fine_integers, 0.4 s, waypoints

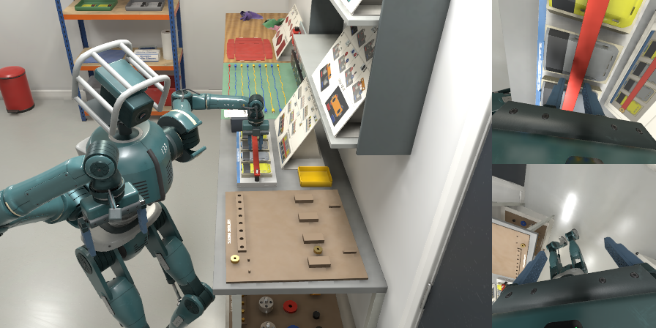R 349 -305 402, 0 0 -100, -30 -95 0, 110. L 70 630 70, 1 0 -100, 79 62 0, 34. Base. Camera 998 -727 1094, -48 67 -56, 81 59 1
34851,-30548,40194,-31048,4715,-23,11000,7029,62999,6957,13754,28177,0,3365,0,0,0

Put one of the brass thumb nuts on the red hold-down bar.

34859,-30534,40193,-31050,4713,-25,11000,9109,61497,8944,13878,28118,1,3765,4,5,-1
